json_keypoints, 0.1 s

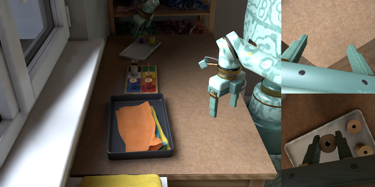R 493 -546 85, 29 -34 -90, -77 -64 -1, 30. L 359 243 127, -1 1 -100, -92 -40 0, 80. Base. Camera 761 990 715, -15 -83 -54, -98 20 -3
{"right": {"points": [459.0, -505.1, 192.2, 512.4, -529.9, 84.8, 474.2, -561.4, 84.5]}, "left": {"points": [360.1, 242.1, 247.4, 313.3, 222.9, 127.6, 405.0, 262.7, 127.2]}, "base": [0.0, 0.0, 0.000]}

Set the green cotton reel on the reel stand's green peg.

{"right": {"points": [456.6, -487.0, 203.8, 509.6, -510.1, 96.3, 476.9, -540.6, 96.0]}, "left": {"points": [360.1, 242.3, 247.3, 313.4, 223.1, 127.6, 405.1, 262.8, 127.1]}, "base": [0.0, -0.2, 0.000]}
